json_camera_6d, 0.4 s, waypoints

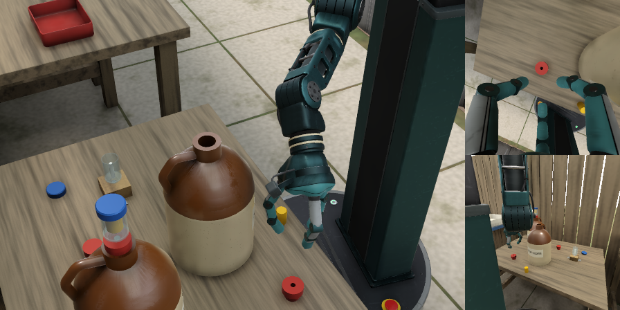R 122 136 1141, -6 89 46, -28 -46 84, 56, tips 0 -36 152, 31 18 152, -31 18 152. Base. Camera 1016, -1 -75 -67
{"arm": {"position": [0.122, 0.136, 1.141], "rotation": [-0.957, 0.084, -0.278, -0.285, -0.457, 0.843], "gripper": 0.056, "thumb": [0.000, -0.036, 0.152], "index": [0.031, 0.018, 0.152], "middle": [-0.031, 0.018, 0.152]}, "base": [0.000, 0.000, 0.000]}

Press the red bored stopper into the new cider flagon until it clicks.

{"arm": {"position": [0.115, 0.221, 1.170], "rotation": [-0.957, 0.197, -0.213, -0.291, -0.638, 0.713], "gripper": 0.056, "thumb": [0.000, -0.036, 0.152], "index": [0.031, 0.018, 0.153], "middle": [-0.031, 0.018, 0.153]}, "base": [0.000, 0.000, 0.001]}
